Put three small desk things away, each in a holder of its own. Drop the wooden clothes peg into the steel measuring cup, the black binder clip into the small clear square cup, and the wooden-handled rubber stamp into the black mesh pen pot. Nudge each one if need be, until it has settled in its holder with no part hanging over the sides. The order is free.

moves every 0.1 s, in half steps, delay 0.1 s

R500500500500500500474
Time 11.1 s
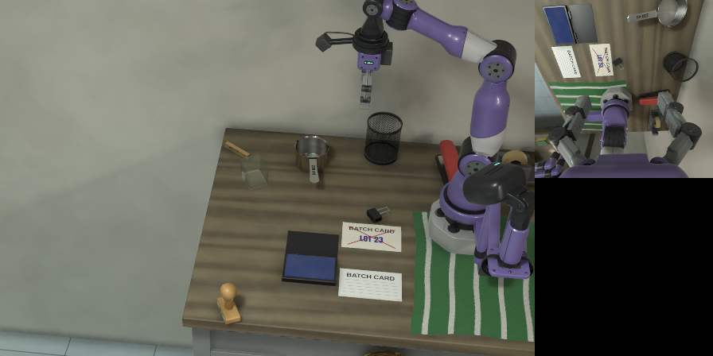C541 R552761613500600500511500599082

R491506489502496501500
R478518472501488503500
R460530456500480507500
R447540439500474510500
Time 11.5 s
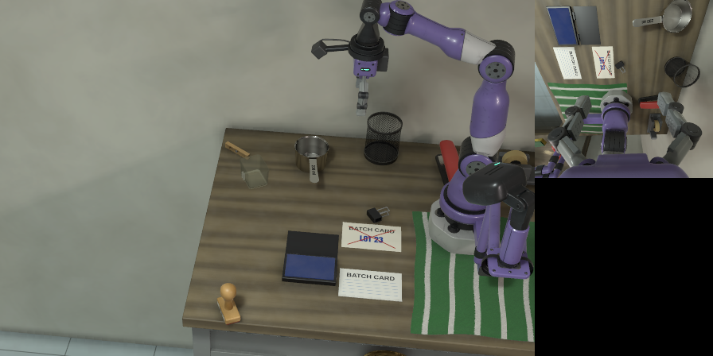C541 R549764609498600501505499600080

R439546429500472510500
R438546428499474512500
R437546425499476512500
R437546423499478512500
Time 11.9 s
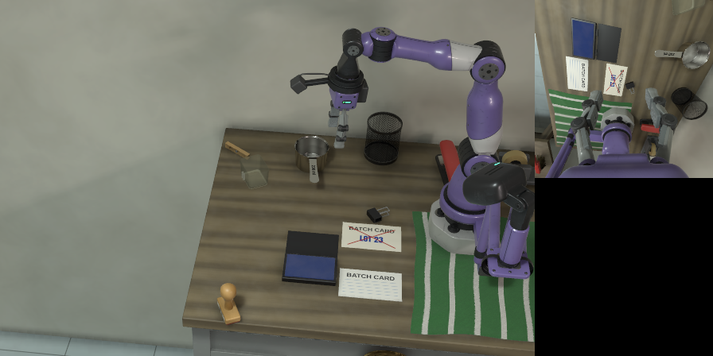C541 R536774594491600500485499599056

R437546425498480511500
R436546427496484512500
R436546427496486512500
R438546428495486511500
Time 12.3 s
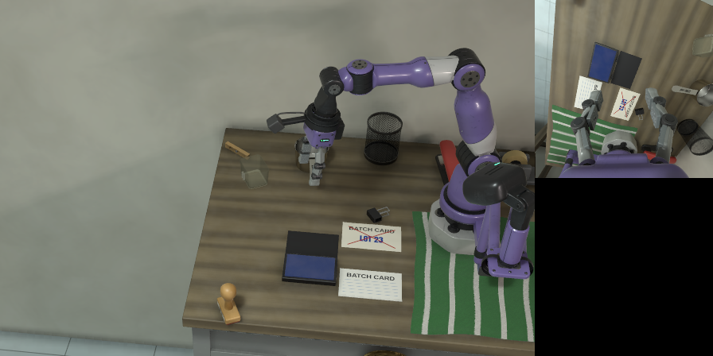C541 R523784578484599498472498596056

R438546428495488511500
R436546427495490511500
R437546425494490513500
R437546425494492513500
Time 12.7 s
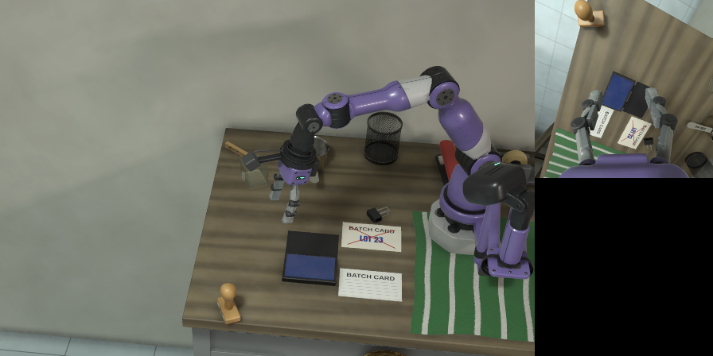C541 R509794562478597493464498593056

R436546427493492510500
R438546428493494510500
R442544433493496510500
R449538440493496510500
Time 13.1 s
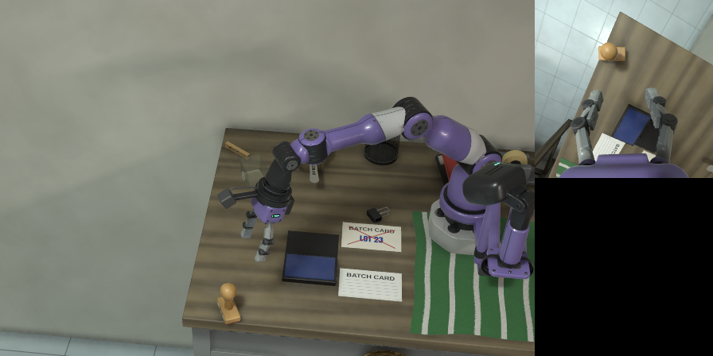C541 R496804546472595488460499591056

R460528456
R473516472497498505500
R486508485
hold
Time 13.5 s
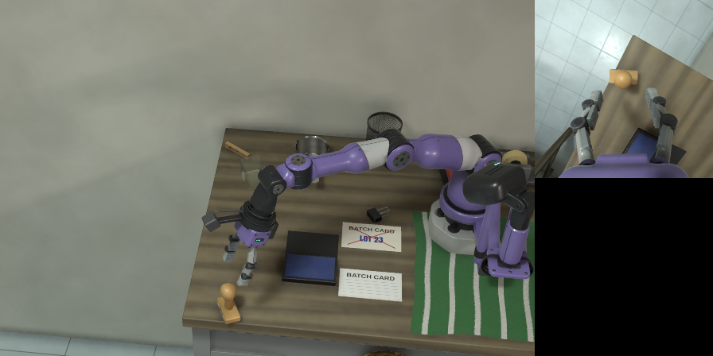C541 R489809538468594485458500591056

hold
R497502501
R494518498
R489536495
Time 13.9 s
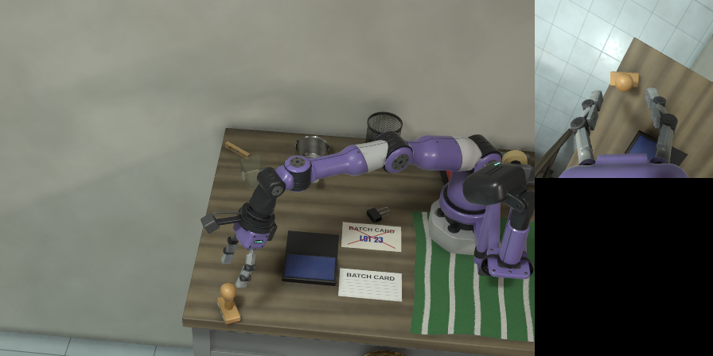C541 R489810538468593485458500591056

R487548494501500503500
R488550496
R492538497500500500500
R495524497500500500472
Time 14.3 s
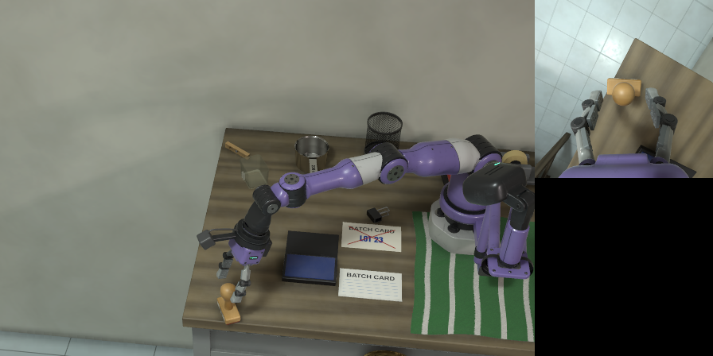C541 R486820537467593485458499591056

R497512498
hold
hold
hold
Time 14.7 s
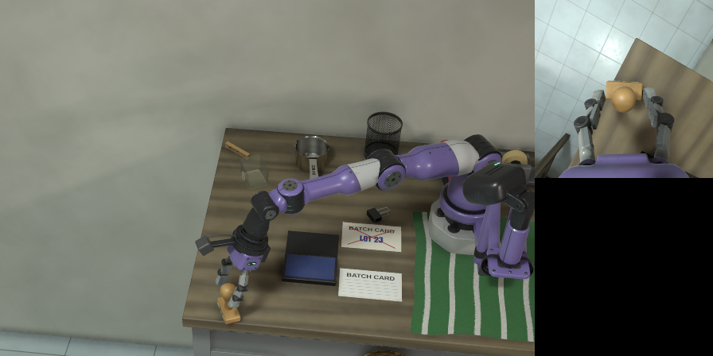C541 R486822536467593485458499591042

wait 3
R500502500500500500496
hold
hold
R502486501
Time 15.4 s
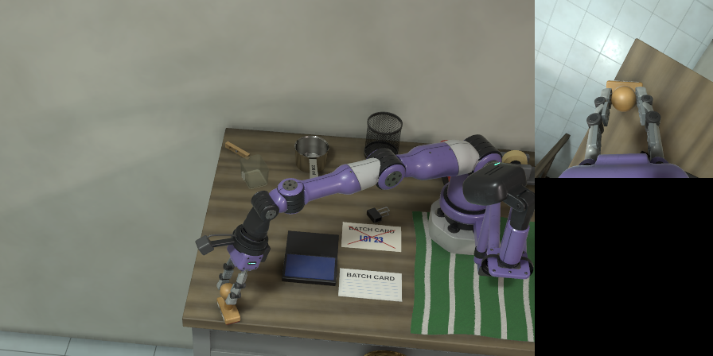C541 R486822536467593485458499591030

R504470505
R509462511
R515464520
R523464530502500501500
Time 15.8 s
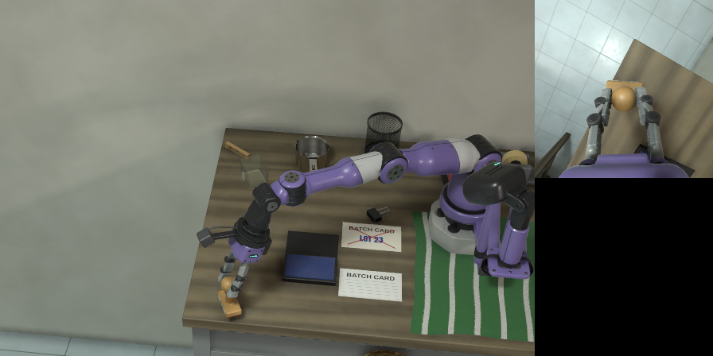C541 R487817538467593485458499591030

R529464539503502502500
R535462551
R542460558503504499500
R550460568506506499500
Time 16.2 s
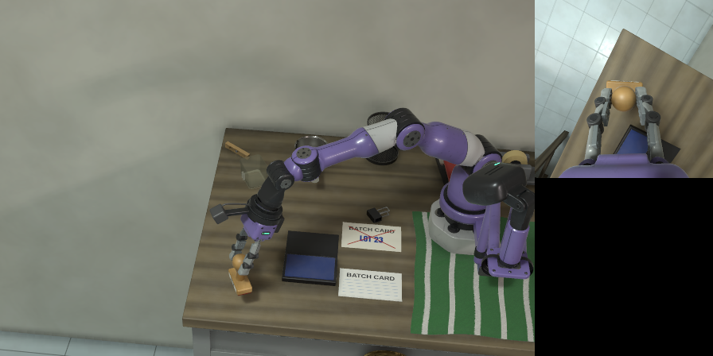C541 R493809546465593486458498591030

R554462576507506500500
R557464580504506501500
R557466583504508501500
R559470584506510499500
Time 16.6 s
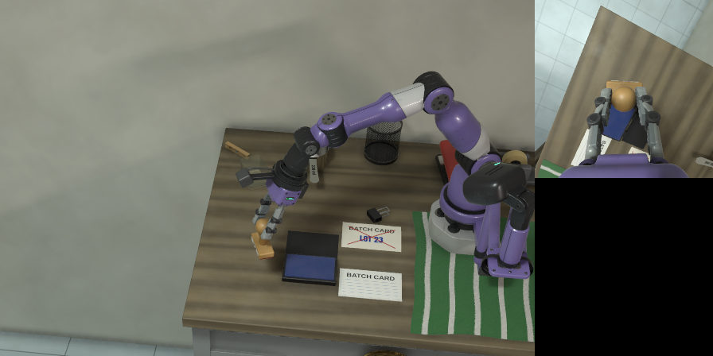C541 R504800562463593490462495592030

R560474585506512499500
R559478584506514499500
R559480584506516499500
R559482587506518499500
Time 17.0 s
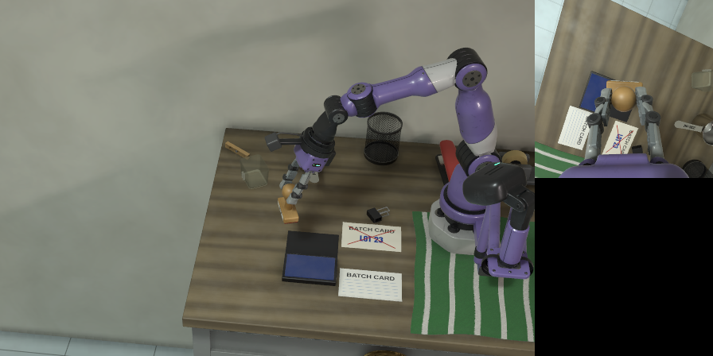C541 R517794580462592496470492595030

R561482588506520499500
R561484588507524497500
R561488588507526497500
R561490588506528499500
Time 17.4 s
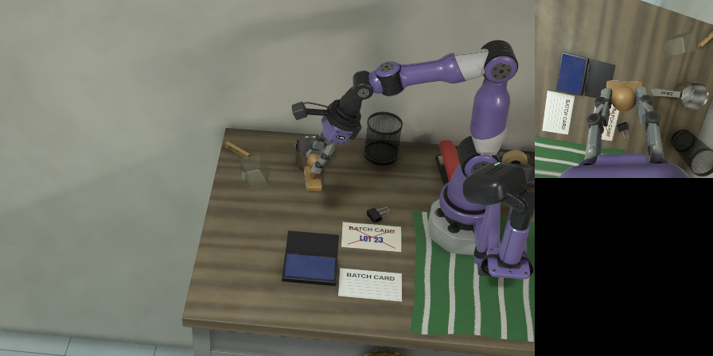C541 R530790599462592505485489598030

R561490588504530498500
R563492589505534496500
R561494591505536496500
R563494589504536498500
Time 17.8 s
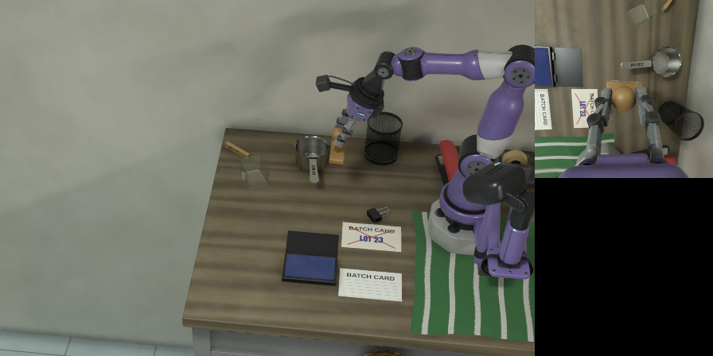C541 R544789618465592516507486599030

R561496588504538498500
R561500588505538496500
R561504588506538495500
R562510586506536495500
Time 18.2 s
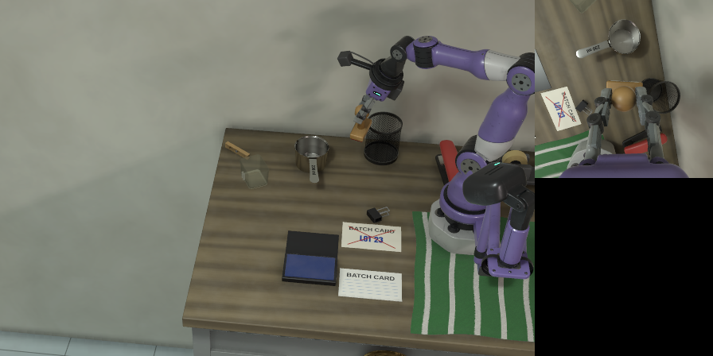C541 R557788638471592526533484593030

R560516582506534495500
R547522566505526496500
R531522543503514495500
R514514522502506497500
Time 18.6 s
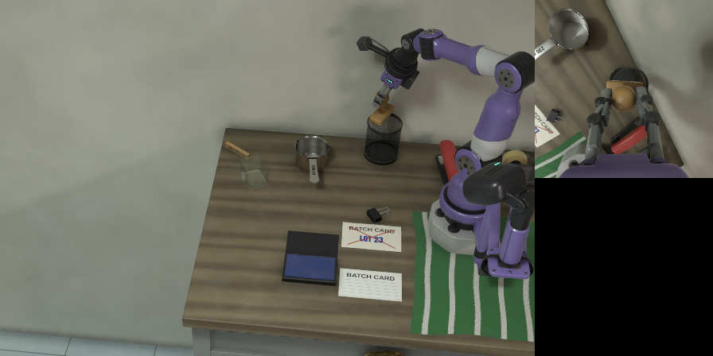C541 R569792654481592535553479582030

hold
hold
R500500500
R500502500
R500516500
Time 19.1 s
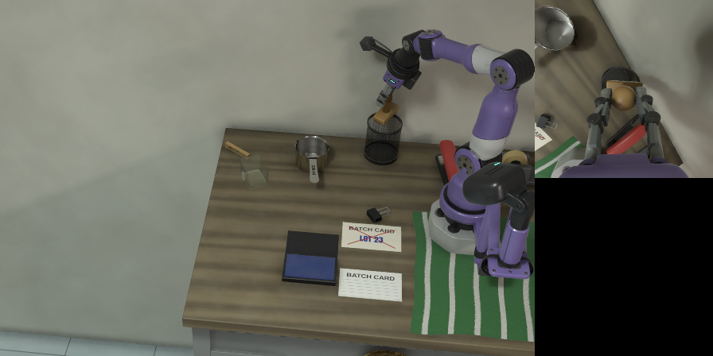C541 R571793657483592536555478581030

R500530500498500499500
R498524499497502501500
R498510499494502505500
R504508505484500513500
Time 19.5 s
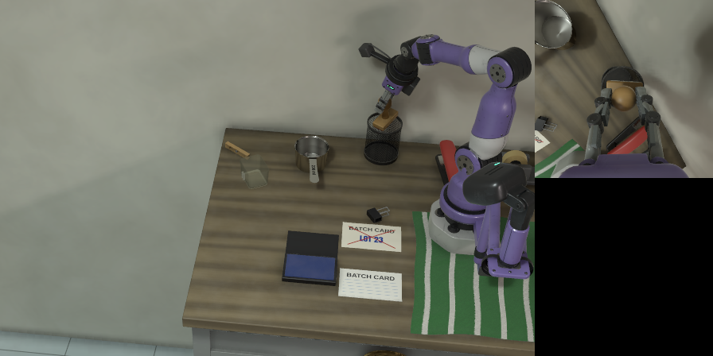C541 R570798657484592535555479581030

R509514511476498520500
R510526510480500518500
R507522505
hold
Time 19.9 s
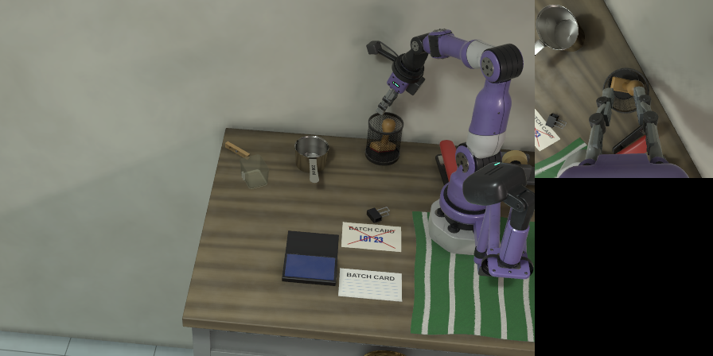C541 R572800658474593524556494583026

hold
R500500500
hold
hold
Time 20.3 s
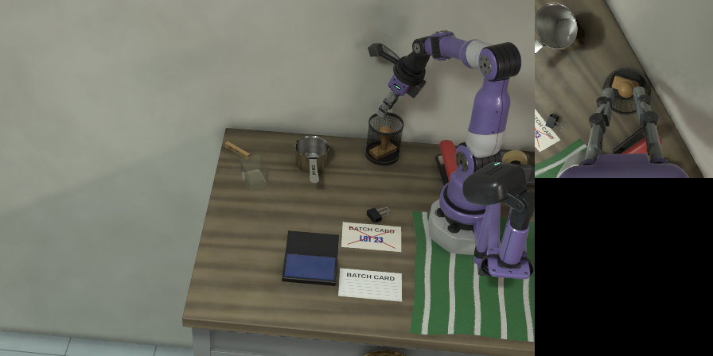C541 R572803659472593522556497582026

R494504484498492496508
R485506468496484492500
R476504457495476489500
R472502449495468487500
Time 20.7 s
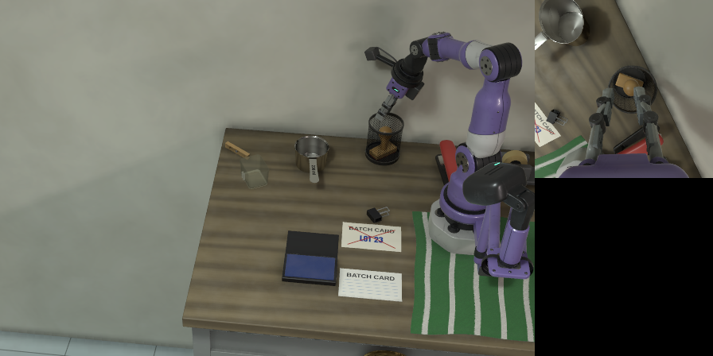C541 R571803655474595519551497586026

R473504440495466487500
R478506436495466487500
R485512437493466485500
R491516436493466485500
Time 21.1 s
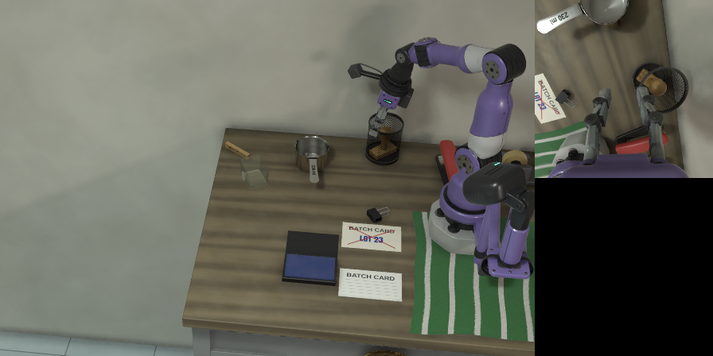C541 R565804643480597511529495596034

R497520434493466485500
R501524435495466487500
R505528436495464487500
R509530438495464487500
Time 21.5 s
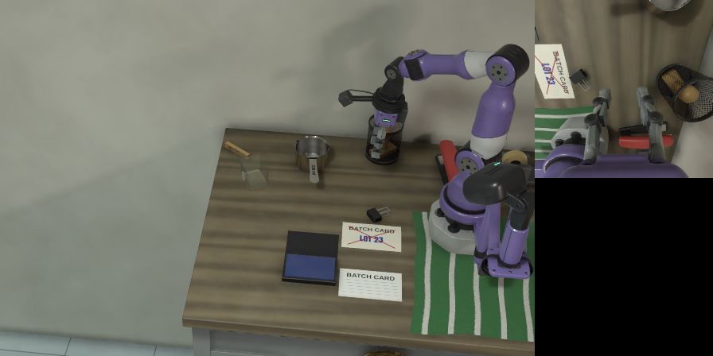C541 R564809628490599503503497600034

R510532444496466485500
R510534446496466485500
R512534450497466486500
R512530455499466487500
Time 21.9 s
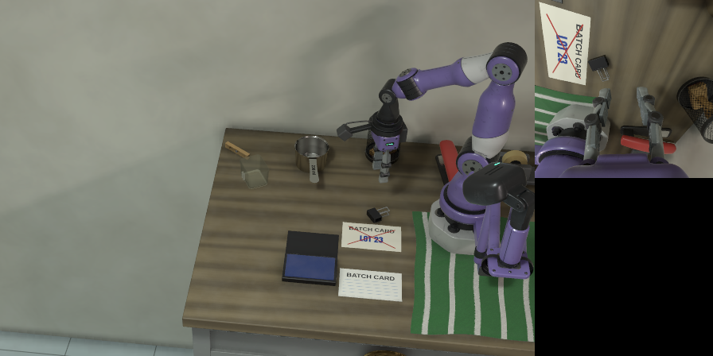C541 R566816616501600499477501597034

R508524467500472490500
R505516479499482494500
R502508489499492497500
hold
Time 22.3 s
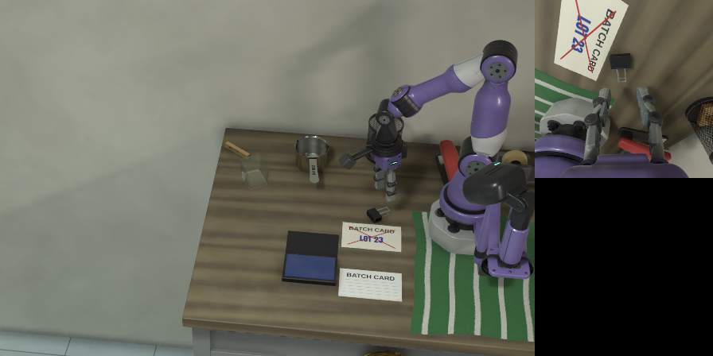C541 R568821608509600500458503590034

hold
R501520498
R501540498
R503548499
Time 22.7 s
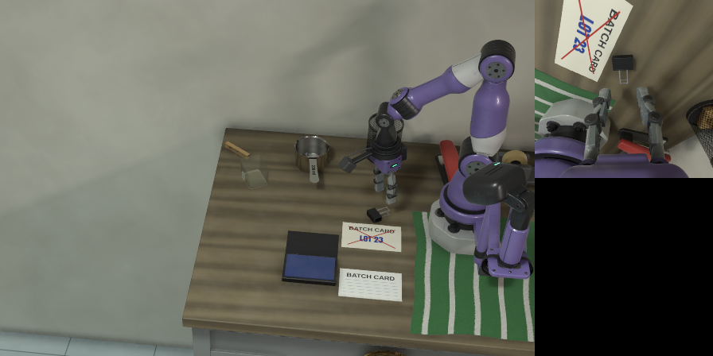C541 R568823608509600500457504590034

R503546499
R503534499
R503522499499500502476
R500510500
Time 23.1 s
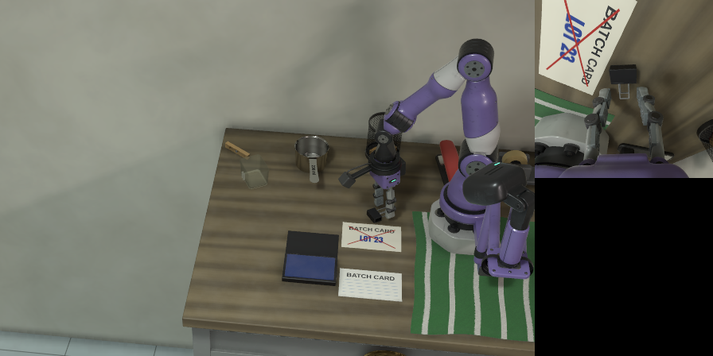C541 R569833608509600500457504590034

R500504500
hold
hold
hold
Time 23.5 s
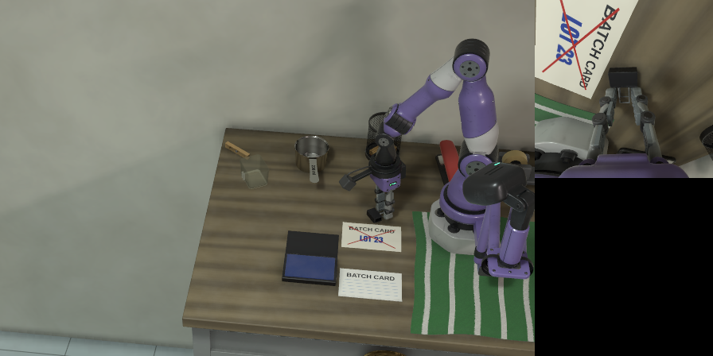C541 R569834608508600500457504590013

R500500500500500500496
hold
hold
R499482502500498500500
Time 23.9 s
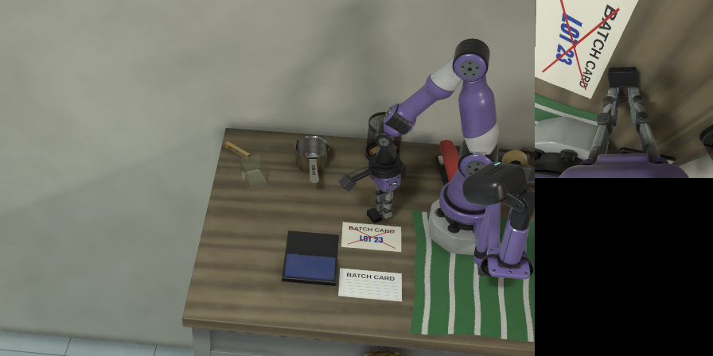C541 R569834608508600500457504590013

R496466502502494501500
R481460506505482503500
R468460512507470507500
R460462516509466508500
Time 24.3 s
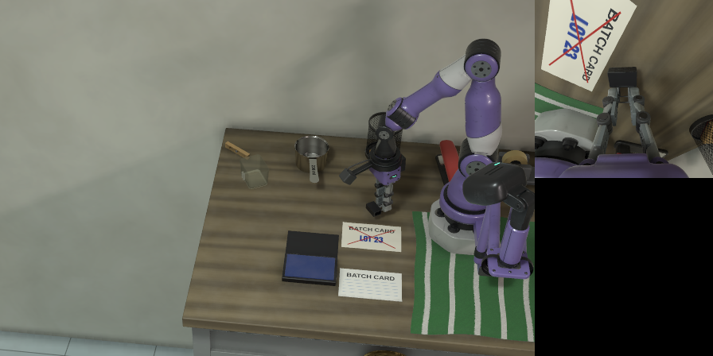C541 R567828608507600502451502587013

R453464519509464508500
R449468521509464508500
R446470521512464508500
R444474522512464508500
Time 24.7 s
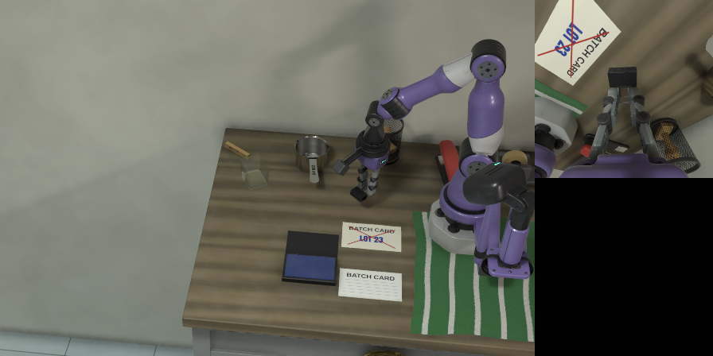C541 R557820612499600509430493571013

R443476524512466508500
R440478524513466506500
R440480524514464507500
R440484524515466506500
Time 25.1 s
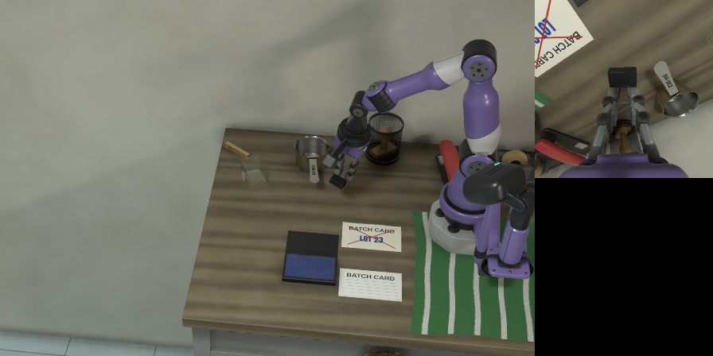C541 R545815617491598516414484549013

R438486523517466504500
R437490525517466504500
R439492526517466504500
R439494526519468504500
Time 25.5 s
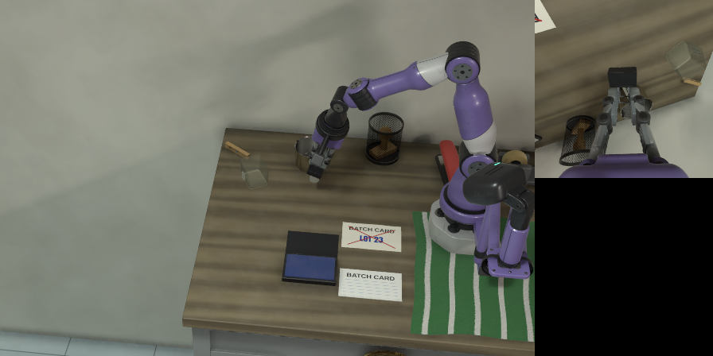C541 R531812622483596524405477522013

R437496525520468502500
R436498526522468500500
R436500526522468500500
R437504527523470499500
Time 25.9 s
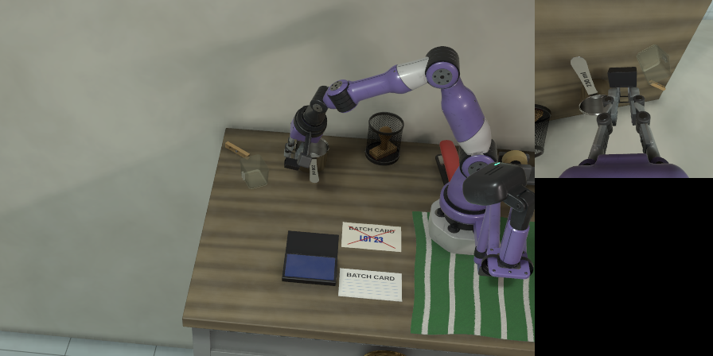C541 R517811628475591533403476495013

R439506526522470496500
R439510526522470496500
R441512525524472497500
R456514518518478498500
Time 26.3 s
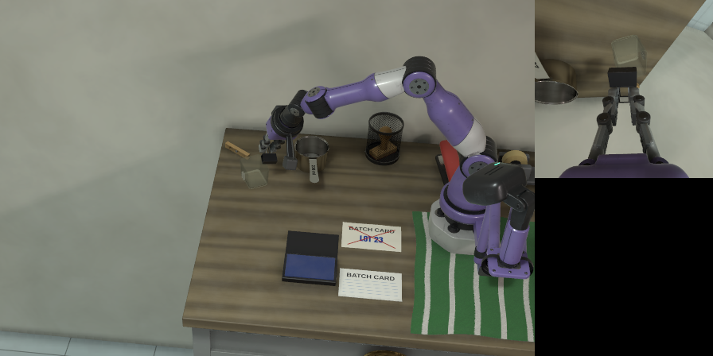C541 R504812634470586541407482469013

R473512511514484497500
R488508506
hold
R500500500
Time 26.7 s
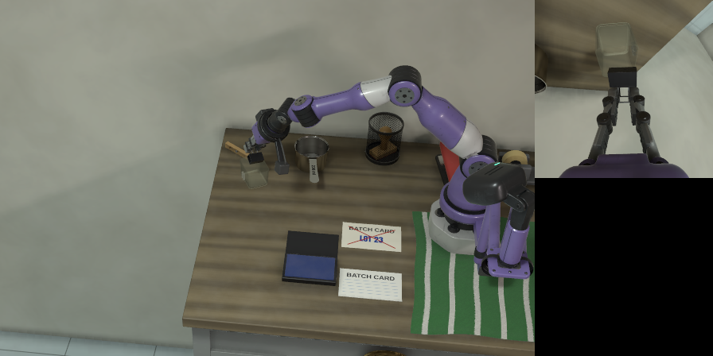C541 R497814636466582546411487457013

hold
R500504500
R500526500
R502548501500498500500
R502548501
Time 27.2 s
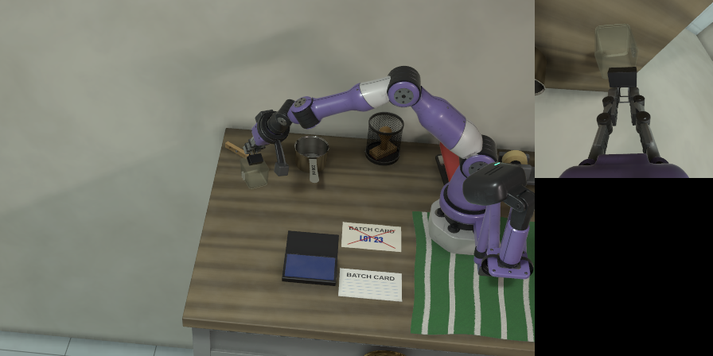C541 R497817636466582546411487457013

R500536500500500500510
R500518500500500500504
hold
hold
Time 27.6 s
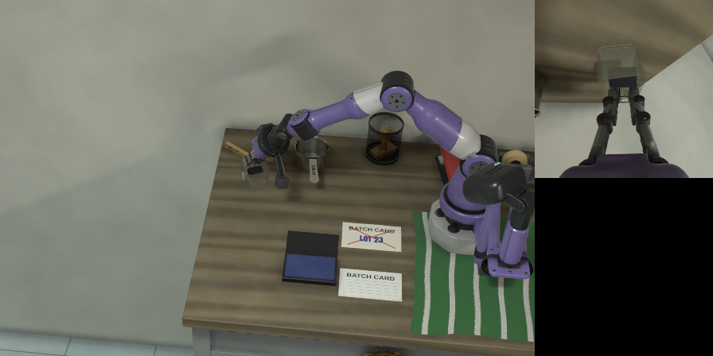C541 R497825637466582546411487456013

hold
hold
hold
hold
R500486500
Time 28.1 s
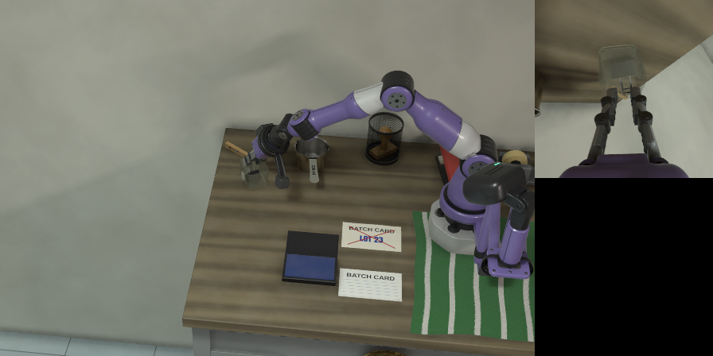C541 R497825637465582546411487456017

R501472503501496498500
R501462513501486496500
R499462526500476493515
R498480538503472492500
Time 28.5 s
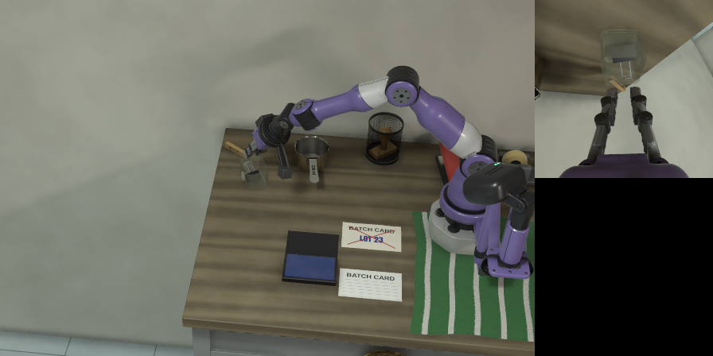C541 R497818639464583544414489449017

R497498547505470493500
R497512547507470493500
R499520540509472494500
R498520530507478497500
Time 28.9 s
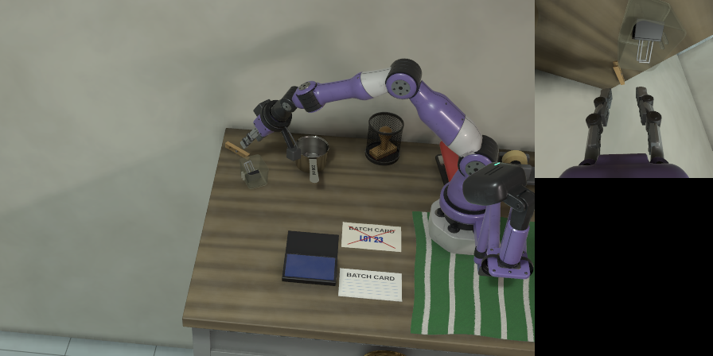C541 R496819648460583539427497431032

R496514519504486498500
R498506511
R501502503500498500500
hold
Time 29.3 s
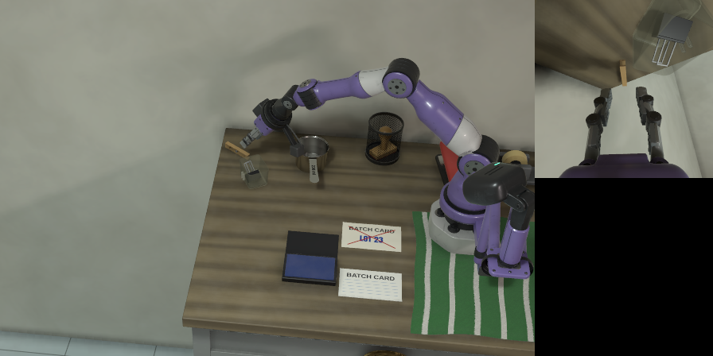C541 R496821652458583537434499425032

hold
R494520505
R488540511501498498500
R487550513
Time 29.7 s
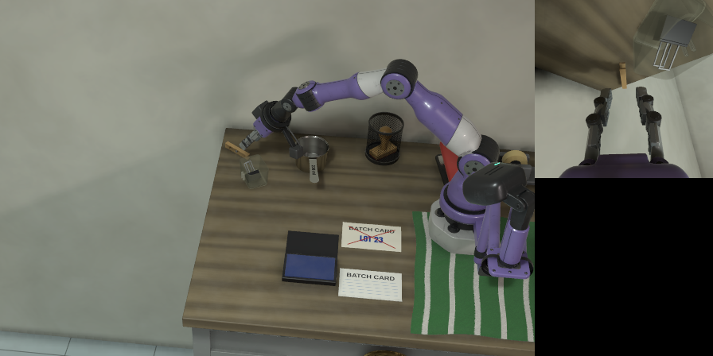C541 R495824653457583537434499425032

R487548513502500501500
R489536509
R494522505500500500476
R498510503
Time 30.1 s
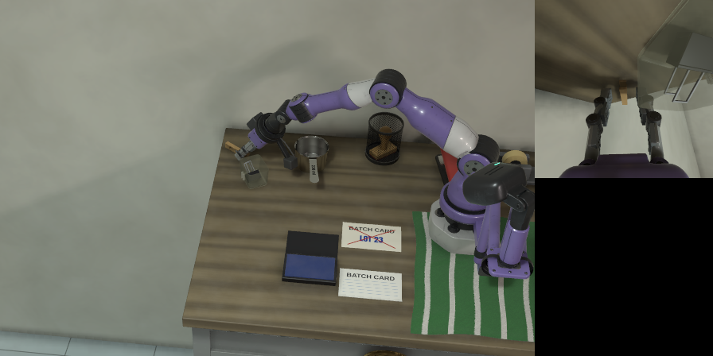C541 R492833655457583537435500424032

R499504502
hold
hold
R500500500
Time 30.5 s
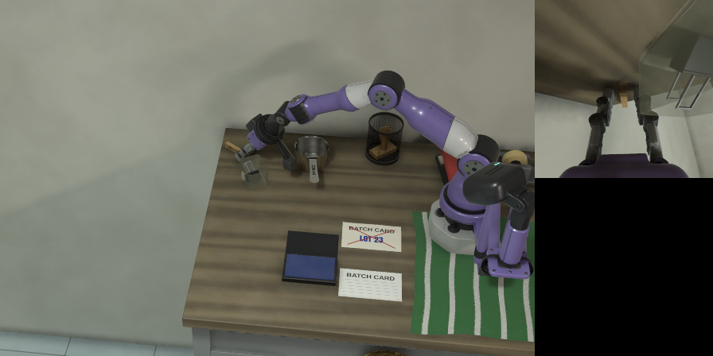C541 R492834655457583537435500424018

hold
R500500500500500500497
hold
hold
